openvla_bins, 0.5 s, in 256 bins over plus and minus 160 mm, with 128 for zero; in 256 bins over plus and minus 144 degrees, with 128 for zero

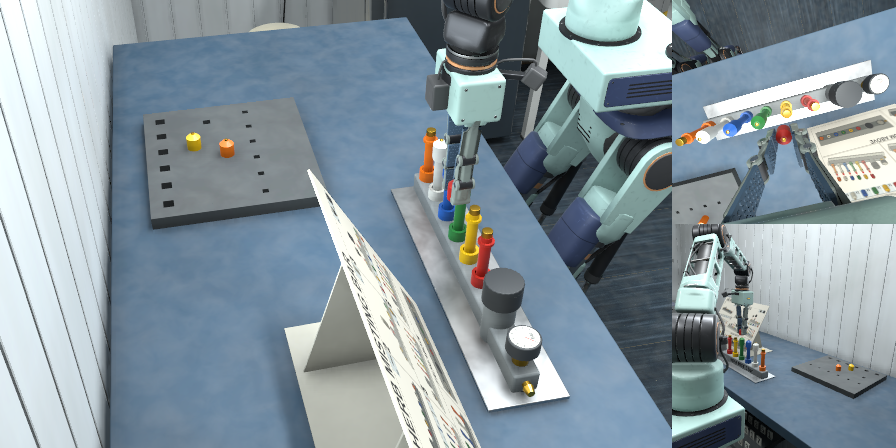R 166 -56 1132, 0 78 63, 20 61 -76, 23. Base. Camera 834, -1 -78 -62

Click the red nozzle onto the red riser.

155 157 98 128 128 128 0 128 128 128
